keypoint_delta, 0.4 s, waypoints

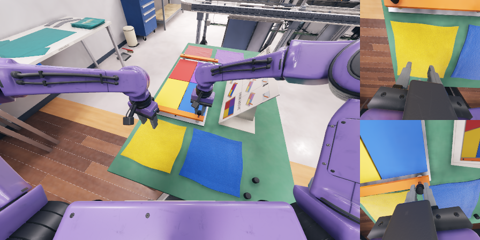R 99 467 386, 0 100 0, 95 0 -30, 21. L -129 420 288, 0 100 0, 90 0 -43, 44. Base. Head 0 54. Camera 561, 0 81 58, 100 0 0

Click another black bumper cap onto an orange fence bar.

R500510499520500496480500508 L500500500 B500500500
